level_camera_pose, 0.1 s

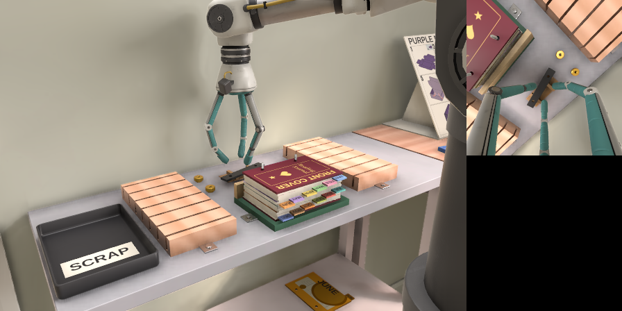R 3 314 829, 0 100 0, -70 0 71, 40, tips 0 -26 200, 23 13 200, -23 13 199. Base. Camera 1144, -1 35 94, 100 2 0
R501579457500600500430500571040t500500500i500500500m500500500 B500500500

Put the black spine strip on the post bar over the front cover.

hold
